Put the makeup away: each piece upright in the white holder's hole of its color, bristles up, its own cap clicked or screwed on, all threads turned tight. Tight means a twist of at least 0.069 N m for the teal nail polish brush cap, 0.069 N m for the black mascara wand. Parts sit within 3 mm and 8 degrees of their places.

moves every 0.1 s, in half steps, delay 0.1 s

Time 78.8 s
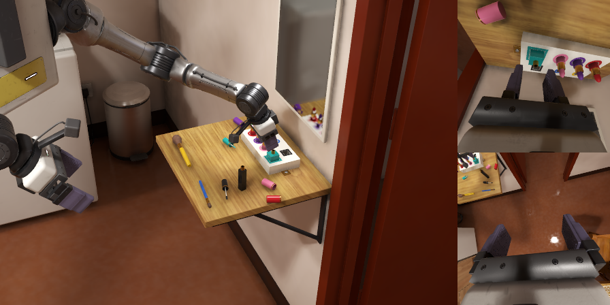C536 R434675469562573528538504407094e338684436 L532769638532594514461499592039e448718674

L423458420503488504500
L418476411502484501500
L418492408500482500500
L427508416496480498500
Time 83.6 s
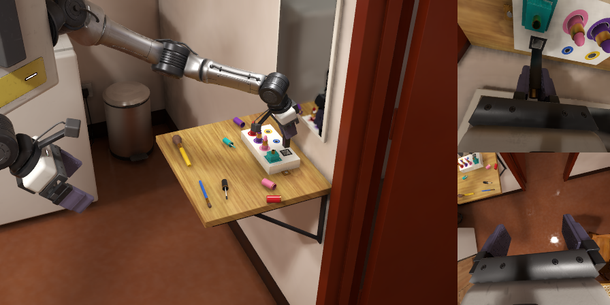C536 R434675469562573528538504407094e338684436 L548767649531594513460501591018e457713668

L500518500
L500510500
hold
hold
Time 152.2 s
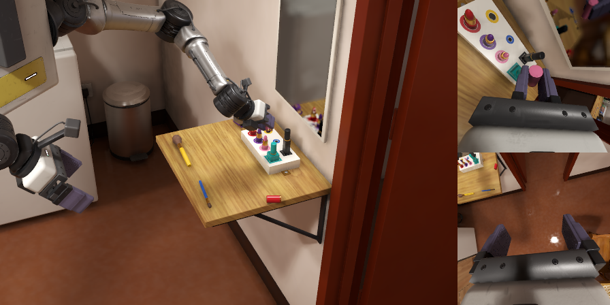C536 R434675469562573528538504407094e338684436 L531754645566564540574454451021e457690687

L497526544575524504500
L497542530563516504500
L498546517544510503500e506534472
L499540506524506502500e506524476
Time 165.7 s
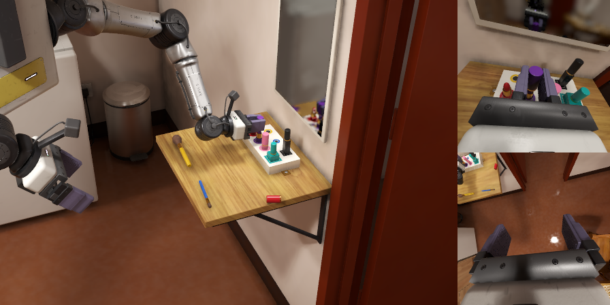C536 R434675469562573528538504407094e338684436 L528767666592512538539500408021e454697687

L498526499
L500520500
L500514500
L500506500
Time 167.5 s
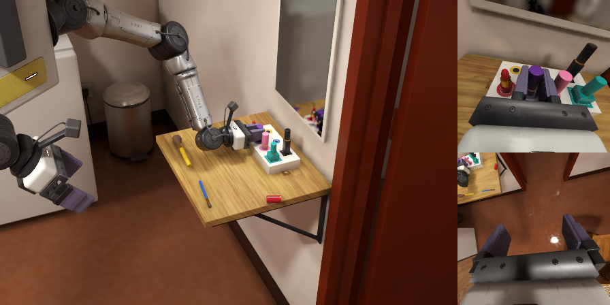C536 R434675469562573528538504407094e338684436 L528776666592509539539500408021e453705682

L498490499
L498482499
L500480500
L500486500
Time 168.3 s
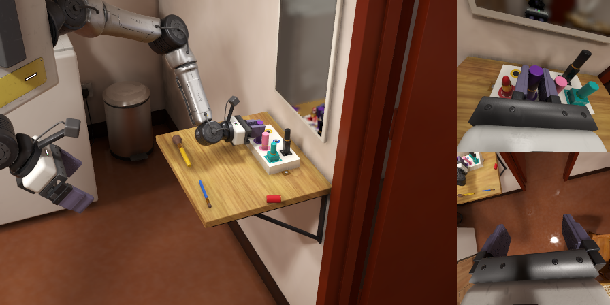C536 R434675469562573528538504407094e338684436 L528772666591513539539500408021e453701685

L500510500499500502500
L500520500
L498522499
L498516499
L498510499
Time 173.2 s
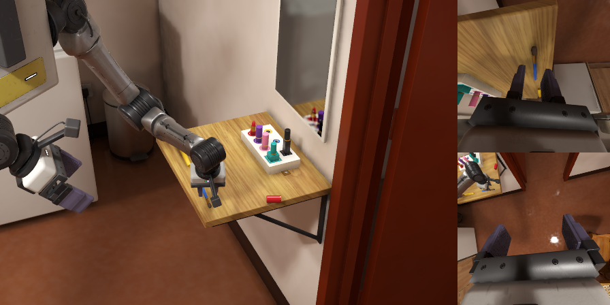C536 R434675469562573528538504407094e338684436 L486781596498594533400500493031e434742643

L501508503500500500496
L501520507
L500536513
L498544517
L499538515
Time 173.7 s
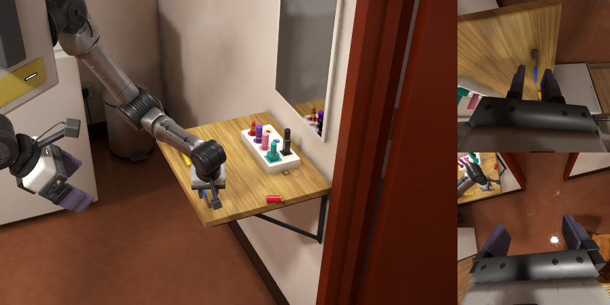C536 R434675469562573528538504407094e338684436 L486785597497594533400500493030e433742643

L500524509
L501512503
hold
hold
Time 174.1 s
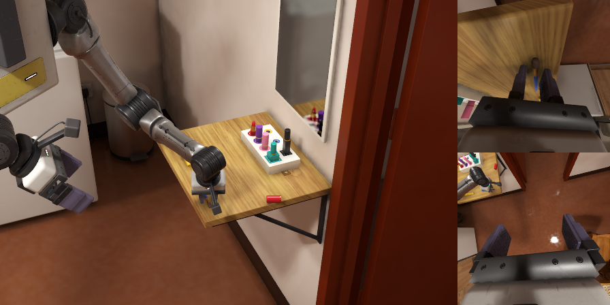C536 R434675469562573528538504407094e338684436 L486791599498594533400500493027e432742644

hold
L500498500501500498481
hold
L500500500
hold
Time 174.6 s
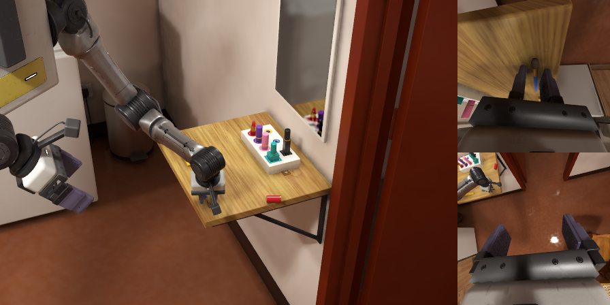C536 R434675469562573528538504407094e338684436 L486791599498594534400500494023e432743644

hold
hold
L500498500
L500484500500500500497
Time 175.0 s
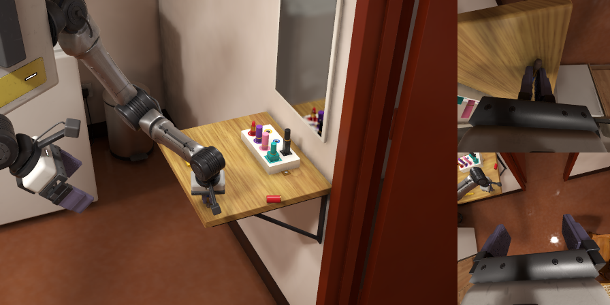C536 R434675469562573528538504407094e338684436 L486791599498594534400500494009e432743644

L503466504496498498500
L514442512487494491500e500492534
L523426524475490482500e494488554
L536416542467488478500
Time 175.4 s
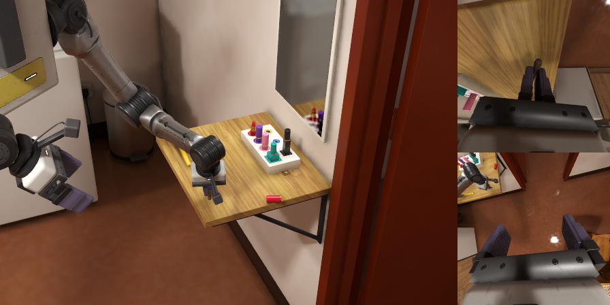C536 R434675469562573528538504407094e338684436 L487782601502596527401505491008e432742647

L544418553464488478500
L550422559464488478500
L553426562464488478500
L555432566463488480500
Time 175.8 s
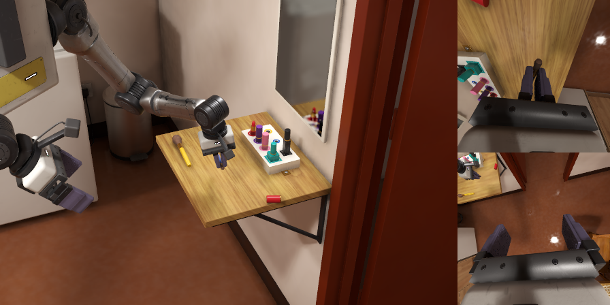C536 R434675469562573528538504407094e338684436 L495767610514599506403515481008e429739660

L558438570463488480500e484484546
L561444573460488481500
L561450576460488481500
L562458579459488483500
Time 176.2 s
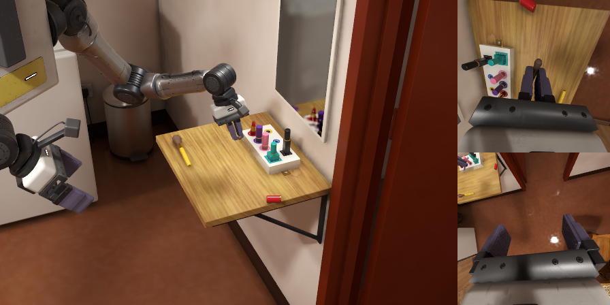C536 R434675469562573528538504407094e338684436 L509752626530593478409522466008e425736669

L563466577457488484500
L566474581455488483500
L566482581455488483500
L564496580454490484500
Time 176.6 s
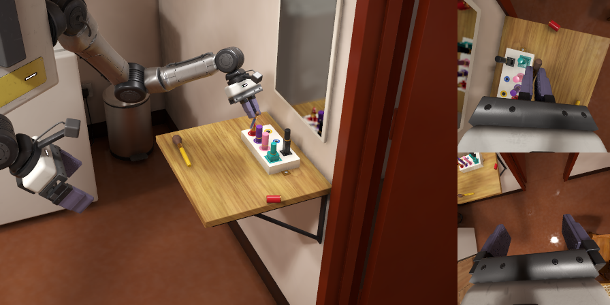C536 R434675469562573528538504407094e338684436 L520746641542580456414520453008e424735671

L562510579453490486500
L558528574450492487500
L553542567452494488500
L540554549458494489500
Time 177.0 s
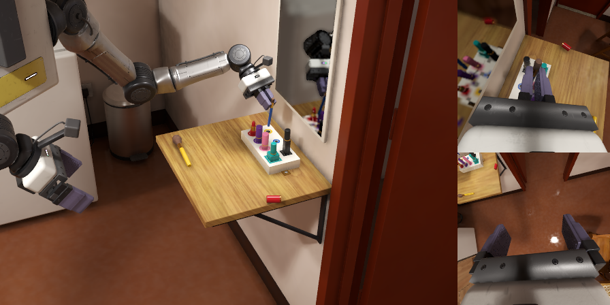C536 R434675469562573528538504407094e338684436 L535748660554552433419508441008e430734669

L525556529468496492500
L510550510482498495500
L504536502492500498500
L501520498
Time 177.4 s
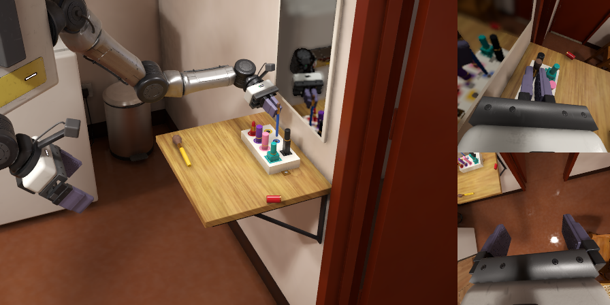C536 R434675469562573528538504407094e338684436 L539759665558534426421501439008e439731665

L501510498
hold
hold
hold
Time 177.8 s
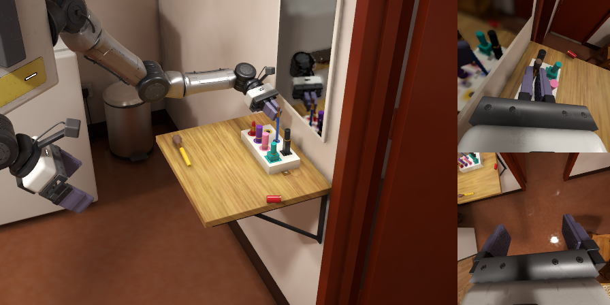C536 R434675469562573528538504407094e338684436 L540761665558534426421500439008e440730665

L500504500
L500508500
L500514500
L500522500
L498528499
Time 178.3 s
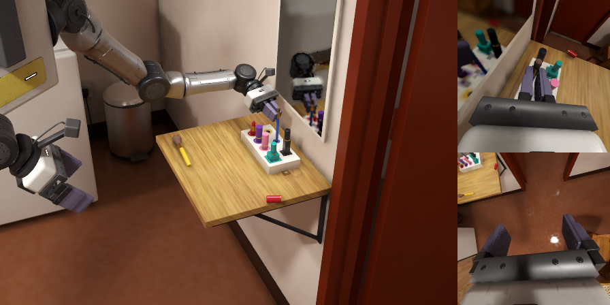C536 R434675469562573528538504407094e338684436 L540762665558534426421500439008e441730664

L498530499
L500526500
L502518501
hold
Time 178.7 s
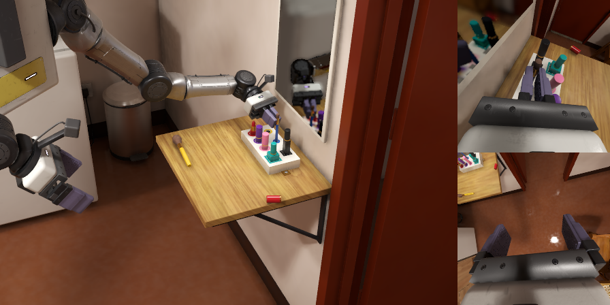C536 R434675469562573528538504407094e338684436 L539767665558534426421500439008e443729664

hold
L498502499
hold
L498502499499500502504
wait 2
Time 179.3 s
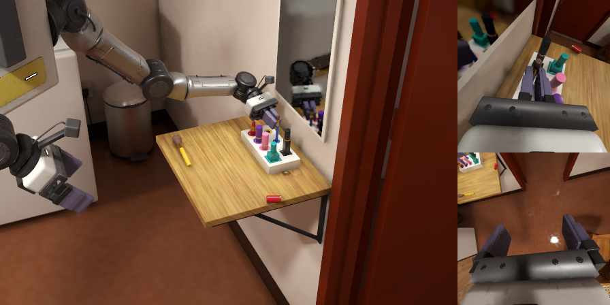C536 R434675469562573528538504407094e338684436 L540769665558534426421500439008e443728664

hold
hold
hold
hold
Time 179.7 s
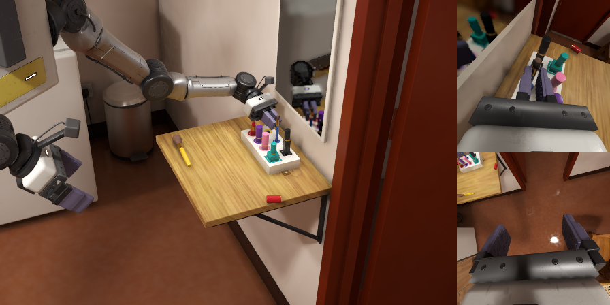C536 R434675469562573528538504407094e338684436 L539769665557534426421499439012e444728664

hold
hold
hold
hold
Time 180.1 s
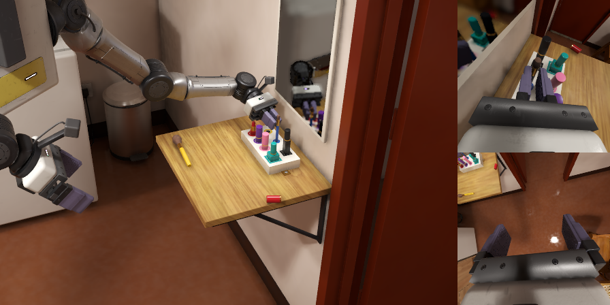C536 R434675469562573528538504407094e338684436 L539769665557534426421499439012e444728664

hold
hold
hold
L500500500500500500514
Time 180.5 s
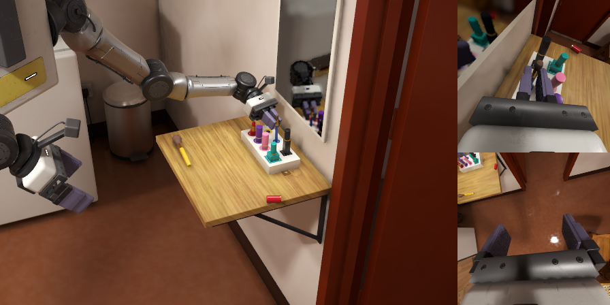C536 R434675469562573528538504407094e338684436 L539769665557534426421499439012e444728664

hold
hold
hold
hold
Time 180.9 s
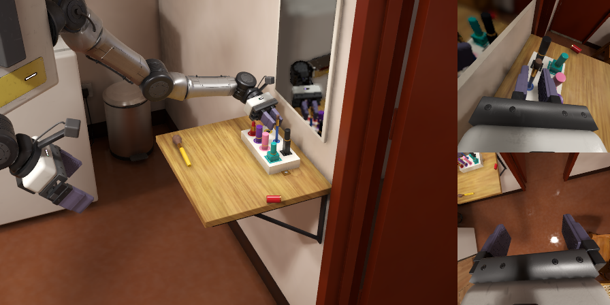C536 R434675469562573528538504407094e338684436 L539769665557534426421499439025e444728664

hold
L500494500
L500480500
L496460503507504495500
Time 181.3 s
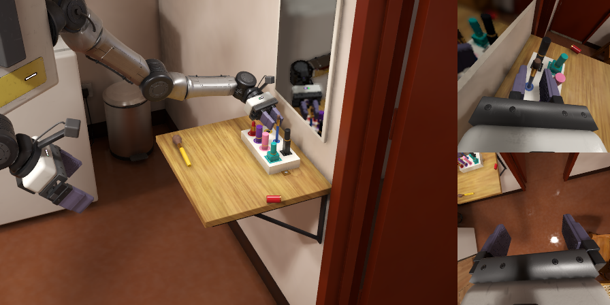C536 R434675469562573528538504407094e338684436 L539769665557534426421499439026e443728664

L489438503521512482500
L476428503538522468500
L455440503550532457500
L437460507559538450500
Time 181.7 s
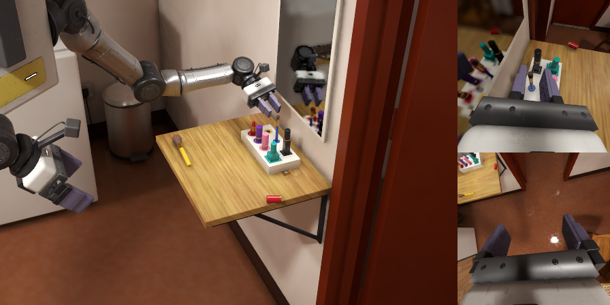C536 R434675469562573528538504407094e338684436 L536755666555540427417523450026e437731666

L426478508561544446500
L421486508561548446500
L417494508557550449500
L414500508556552451500
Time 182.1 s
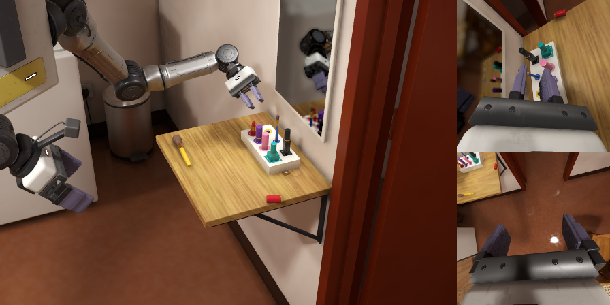C536 R434675469562573528538504407094e338684436 L520751667550552430426567497026e422735674

L412508507553554451500
L415510507551556452500
L413514506550558454500
L413518506549560456500
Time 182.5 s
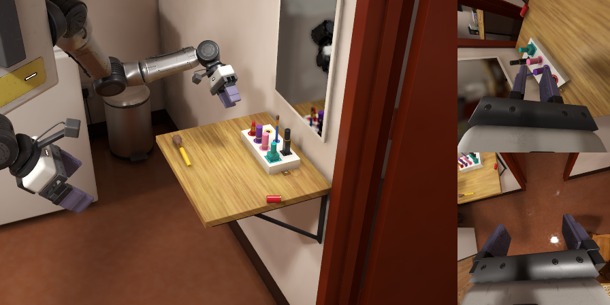C536 R434675469562573528538504407094e338684436 L502752668543562434461578548026e405735680

L414522504548562457500
L414526504545566458500
L415530502542568459500
L418534501540568460500
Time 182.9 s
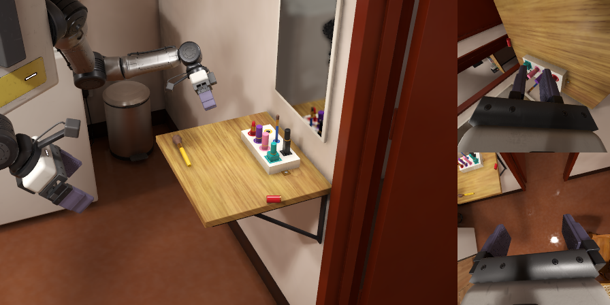C536 R434675469562573528538504407094e338684436 L484757669535572439514560579026e389732685

L421538499540570460500
L425544496539574462500
L431550493537576465500
L442554489533572468500
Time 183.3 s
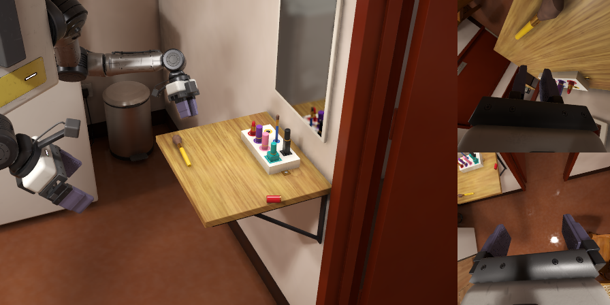C536 R434675469562573528538504407094e338684436 L468765669526580445566527570026e375728688

L459556487527564471500
L478550486519550478500
L493538487511532488500
L501524489506516494500
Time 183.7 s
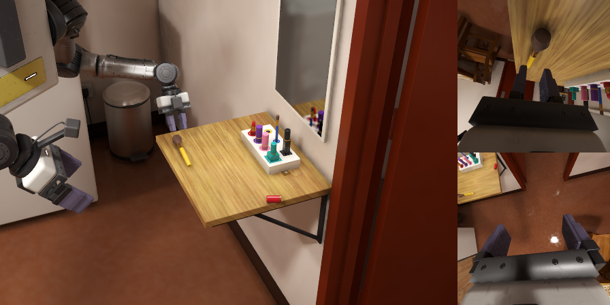C536 R434675469562573528538504407094e338684436 L460775666520584450591503541026e370725690

L501512494
L502506496
hold
hold
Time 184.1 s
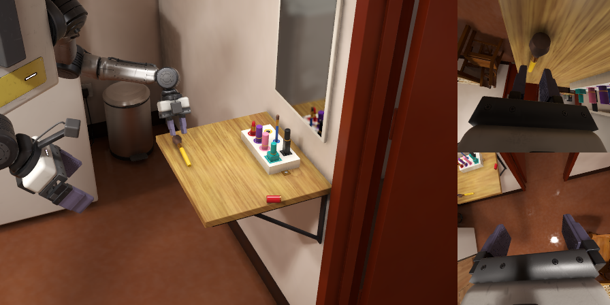C536 R434675469562573528538504407094e338684436 L460779665518585451594500535026e372725690

hold
L501510494
L505522487502500501500
L508538477
L510546473e514528474
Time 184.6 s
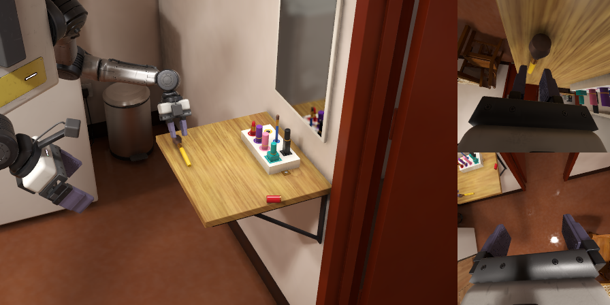C536 R434675469562573528538504407094e338684436 L461781663518585451594500535026e372727689

L508540477
L505528482
L504512493
hold
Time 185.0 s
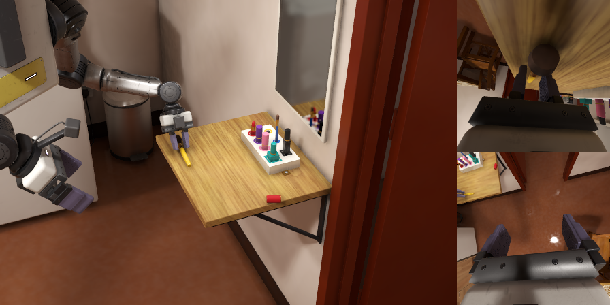C536 R434675469562573528538504407094e338684436 L463789659518585451594500535026e375731684

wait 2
L499500502500500500484
hold
L500500500
hold
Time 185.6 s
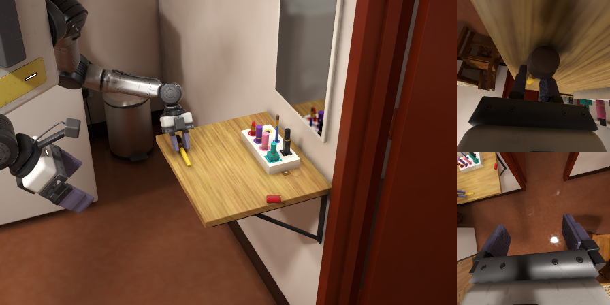C536 R434675469562573528538504407094e338684436 L463790659518585451594500535026e375731684

hold
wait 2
L500500500500500500496
L500492500
L500474500
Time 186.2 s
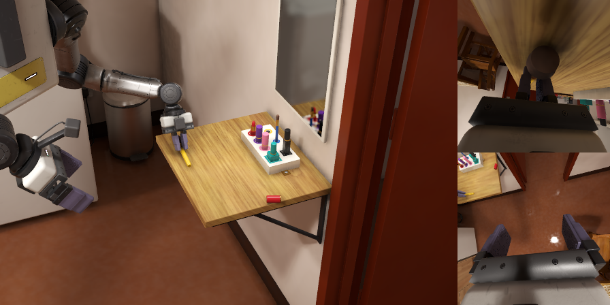C536 R434675469562573528538504407094e338684436 L463790658518585451594500535013e375731684

L507448504506504494500
L519418508517512484500
L535402512528518477500
L549398515534522475500e531468539
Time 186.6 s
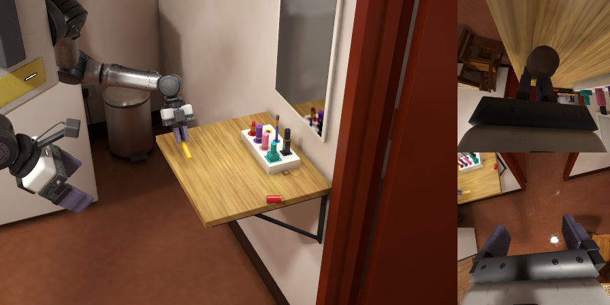C536 R434675469562573528538504407094e338684436 L464779659521587455595494531013e374728688

L563404518538524475500e549470540
L574410519541526474500e566466542
L581418523543528475500e578462542
L587426524547528475500
